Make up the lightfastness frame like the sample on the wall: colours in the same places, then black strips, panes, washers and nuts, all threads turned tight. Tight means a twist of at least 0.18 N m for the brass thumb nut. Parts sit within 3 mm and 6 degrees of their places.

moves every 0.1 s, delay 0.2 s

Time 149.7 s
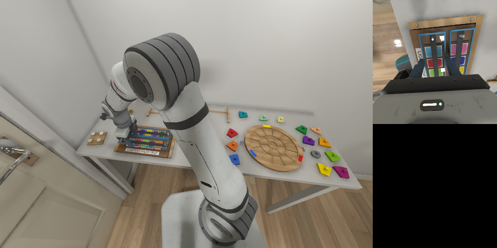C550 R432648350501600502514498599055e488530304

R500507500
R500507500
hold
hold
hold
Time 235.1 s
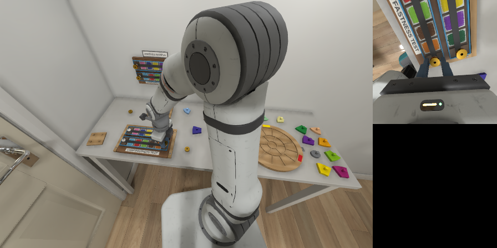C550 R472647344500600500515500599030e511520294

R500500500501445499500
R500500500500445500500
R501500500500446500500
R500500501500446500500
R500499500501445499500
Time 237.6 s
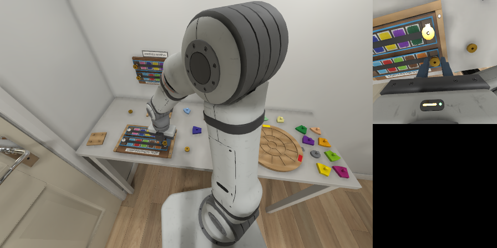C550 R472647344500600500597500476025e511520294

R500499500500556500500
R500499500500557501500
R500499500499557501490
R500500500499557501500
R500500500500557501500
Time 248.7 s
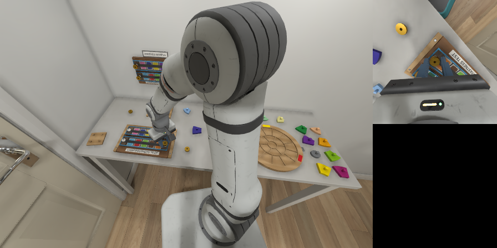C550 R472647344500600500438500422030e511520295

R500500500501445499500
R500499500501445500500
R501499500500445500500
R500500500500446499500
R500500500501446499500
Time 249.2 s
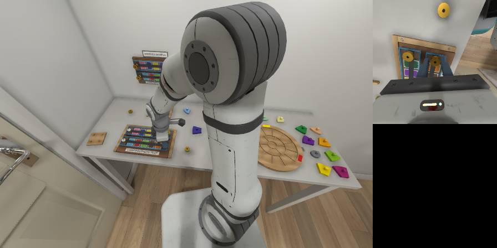C550 R472647344500600500534500406030e511520295

R500500499501447500500
R500500500500458500500
R500500500500472500486
R500500500500487500500
R500499500500502500500
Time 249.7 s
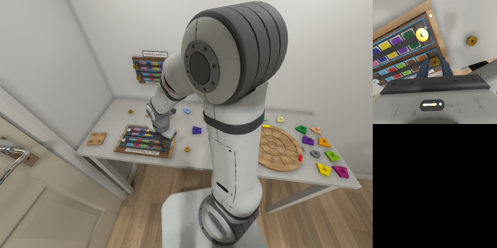C550 R472647344500600500594500467030e511520295

R500500500500525500500
R500500500500545500500
R500500500500555501500
R500500500500557501500
R500500500499557501500
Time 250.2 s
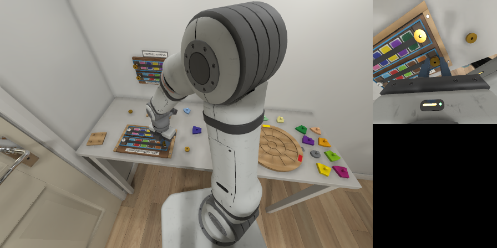C550 R472647344500600500575500434024e511520294

R500500500499557500500
R500500500499557500500
R500500500500557500500
R500500500500557501500
R500500500500557501500
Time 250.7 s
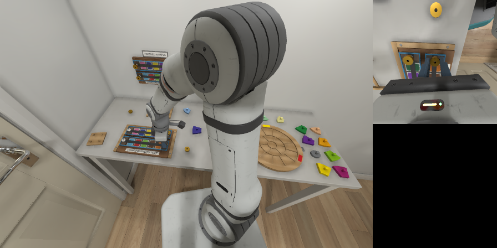C550 R472647344500600500479500402024e511520295

R500500500500557501500
R500500500499556501500
R500500500499556501500
R500500500499557501500
R500500500500557501500
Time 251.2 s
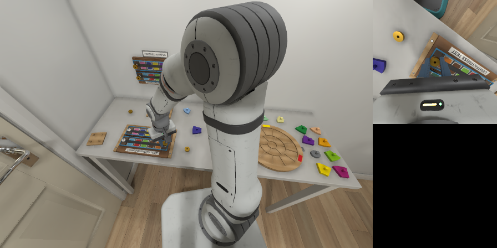C550 R472647344500600500405500470024e511520295

R500500500500557500500
R500500500500557500500
R500500500500557501500
R500500500500557501500
R500500500500557501500
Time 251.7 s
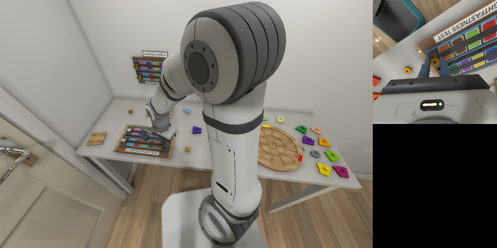C550 R472647344500600500427500569024e511520295

R500500500500557501500
R500500500500557501500
R500500500499557500500
R500500500499553500500
R500500500500533500500
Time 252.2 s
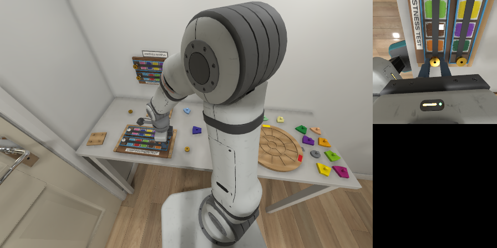C550 R472647344500600500524500597024e511520295

R500500500500512500500
R500500500500502500500
hold
hold
hold
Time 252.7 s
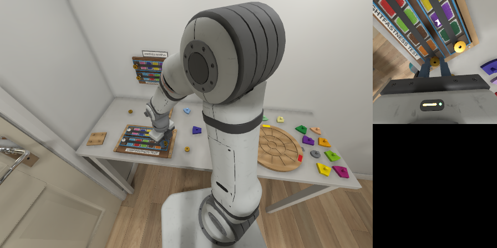C550 R472647344500600500560500580024e511520295

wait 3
R500501500500498500510
R500501500500492500506
R500500500500472500500
R500500500500452500500
R500500500501443500500
R500500500501442500500
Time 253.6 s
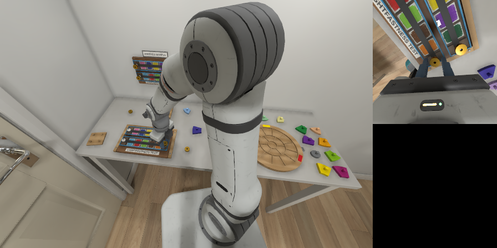C550 R472647344500600500535500594030e511520295

R500499500500441499500
R500500500500441499500
R500500500500441500500
R500500500500441500500
R500500500501441499500
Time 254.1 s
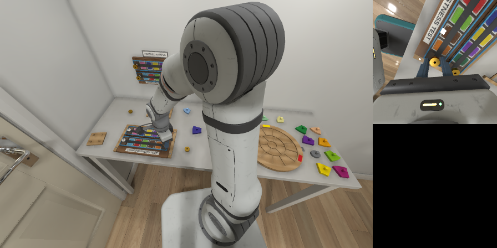C550 R472648344500600500433500574030e511520295

R500500500501441499500
R500499500500441500500
R500499500500441500500
R500500500500441499500
R500500500501441499500
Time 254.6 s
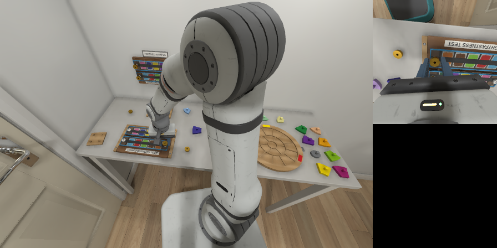C550 R472647344500600500403500474030e511520295

R500500500501441499500
R500500500500441499500
R500500500500441499500
R500500500500441500500
R501500500500441500500
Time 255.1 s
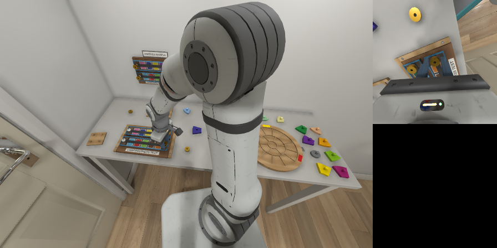C550 R472647344500600500479500402030e511520295

R500500500501441500500
R500500500501441500500
R500500500500441499500
R500500500500441499500
R500500500501443500500
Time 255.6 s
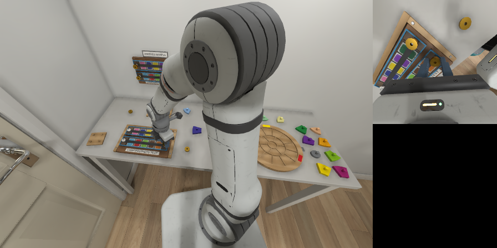C550 R472648344500600500578500437030e511520295

R500499499501456500500
R500499500500471500486
R500500500500486500500
R501500500500501500500
R500500500500525500500
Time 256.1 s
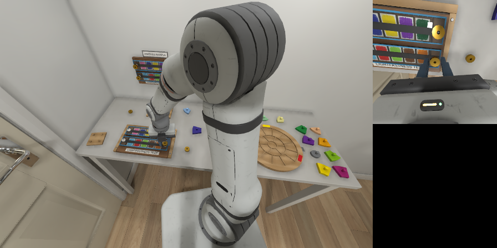C550 R472647344500600500599500512025e511520295

R500500500500546500500
R500500500499555500500
R500500500499556501490
R500500500500556501500
R500500500500556500500
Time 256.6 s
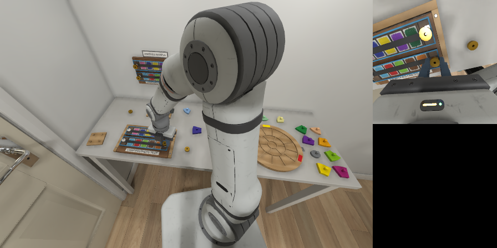C550 R472648344500600500586500449023e511520295

R500500500500557501500
R500500500500557501500
R500500500500557501500
R500500500499556501500
R500500500499556501500
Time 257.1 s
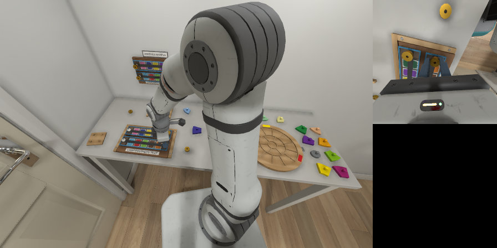C550 R472648344500600500498500400023e511520295

R500500501499557501500
R500500501499557501500
R500500501500557501500
R500500500500556501500
R500500500500556501500
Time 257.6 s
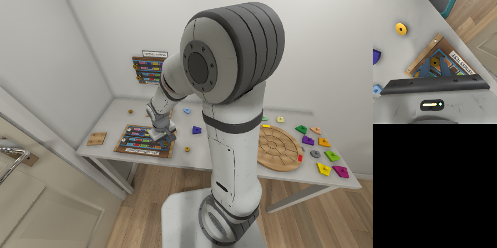C550 R472648344500600500412500452023e511520295

R500500500500557501500
R500500500500557501500
R500500500500556501500
R500500500500556501500
R500500500500557502500
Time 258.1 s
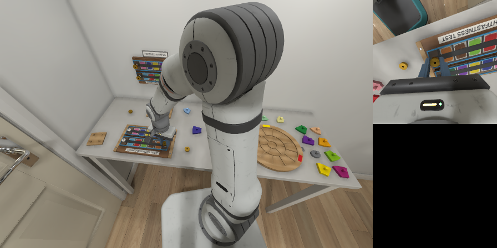C550 R472648344501600500415501553023e510520295

R500500500500557502500
R500500500500556501500
R500500500500556500500
R500500500500557501500
R500500500500553501500
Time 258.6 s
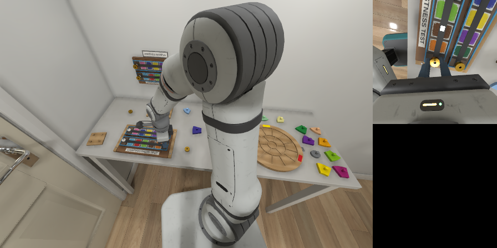C550 R472648344500600500503500600023e510520295

R500500500499534501500
hold
R500500499500503500500
hold
hold
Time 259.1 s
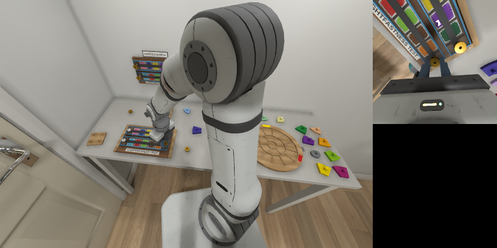C550 R472648344500600500560500580024e511520295

R500500500500501500510
R500500500500501500506
hold
hold
R500500500500496500500
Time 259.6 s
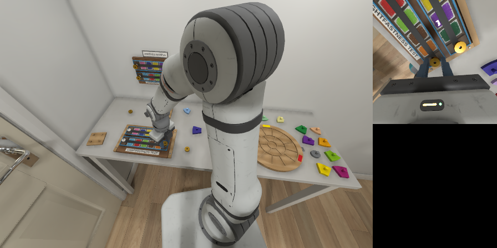C550 R472648344500600500561500580031e511520295

R500500500500478499500
R500500500500459499500
R500499500500450500500
R501499500501448500500
R501500500501447500500
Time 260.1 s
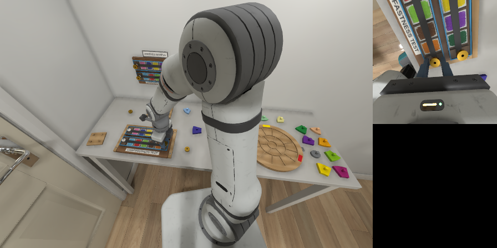C550 R472648344500600500514500599029e511520295

R500500500500447499500
R500500500500448499500
R500499500500451500487
R500499500500469500500
R500500500500489500500
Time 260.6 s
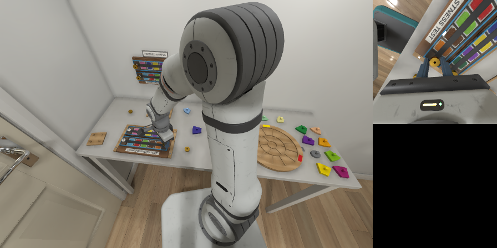C550 R472648344500600500427500568029e511520295

hold
hold
hold
R500500500500523500490
R500500500500545500500
R500500500500554501490
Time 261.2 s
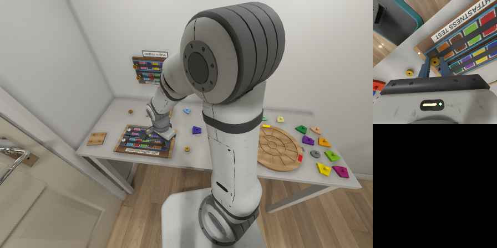C550 R472648344500600500428500570025e511520295

R500500500500551501500
R500500500500532500500
R500500500500512500500
hold
hold
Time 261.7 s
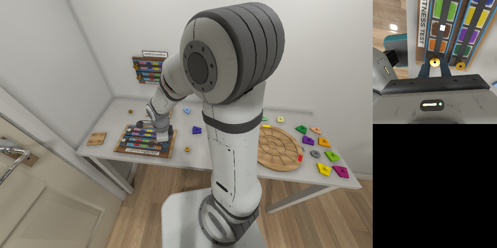C550 R472648344500600500488500599024e511520295

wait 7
R500500500500500500510
R500500500500500500507
hold
hold
hold
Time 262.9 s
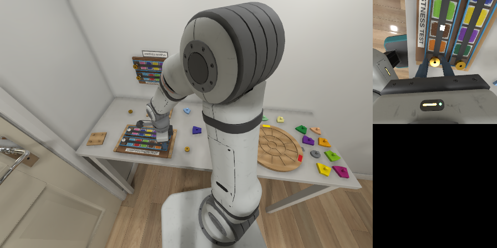C550 R472648344500600500488500599032e511520295

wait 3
R500494500
R501488500500497500500
R505483499500489500500
R509483499500480500503
R513488498500471500500
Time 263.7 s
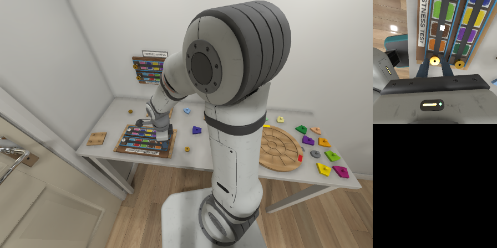C550 R473644344500600500484500599031e513519292

R515496498500465499500
R516500499500464499500
R516500498500463500500
R516499498500463500500
R516500498501463499500
